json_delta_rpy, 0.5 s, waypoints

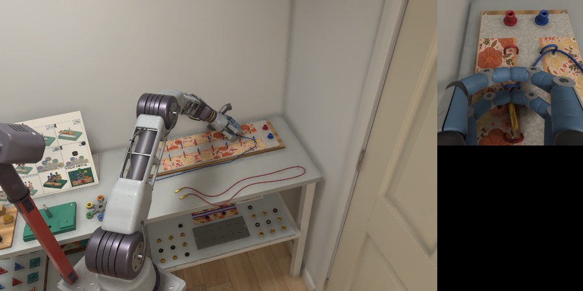R 1092 81 36, 50 -50 -71, -70 -72 2, 0, tips 18 -5 132, 18 6 132, -18 6 132, -18 -7 132. Camera -12 -548 1082, 62 41 -66, 51 -86 -5

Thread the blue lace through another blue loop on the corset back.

{"arm": {"position": {"x": -15.3, "y": -12.0, "z": 17.4}, "thumb": {"thumb_x": 0.0, "thumb_y": 22.0, "thumb_z": -20.4}, "index": {"index_x": 0.0, "index_y": -32.7, "index_z": -30.7}, "middle": {"middle_x": 0.0, "middle_y": -33.8, "middle_z": -32.9}, "ring": {"ring_x": 0.0, "ring_y": 33.9, "ring_z": -32.9}}}
